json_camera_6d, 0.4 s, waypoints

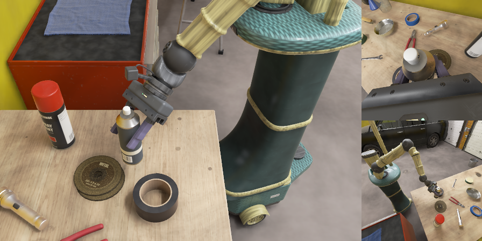R -131 36 764, -58 81 9, -69 -54 49, 52. Camera 749, 2 -69 -72
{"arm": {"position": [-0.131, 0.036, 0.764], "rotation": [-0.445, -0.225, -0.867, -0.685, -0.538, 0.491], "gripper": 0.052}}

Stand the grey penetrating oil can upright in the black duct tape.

{"arm": {"position": [-0.067, 0.102, 0.707], "rotation": [-0.426, -0.215, -0.879, -0.716, -0.514, 0.473], "gripper": 0.041}}
